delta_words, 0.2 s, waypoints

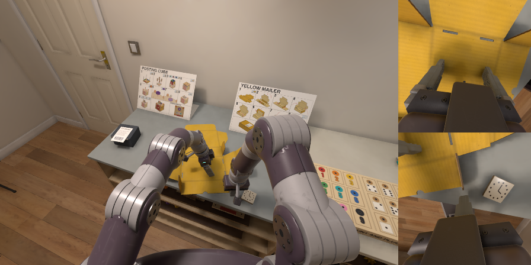R 145 726 374, -1 100 8, 100 0 5, 0. L 58 757 534, 34 94 1, 4 0 -100, 87. Base. Camera 776, 0 69 72, 100 0 0

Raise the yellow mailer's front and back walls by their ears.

R away 2 open 1 L left 1 down 7 near 1 tipaway 0 open 1 B500500500
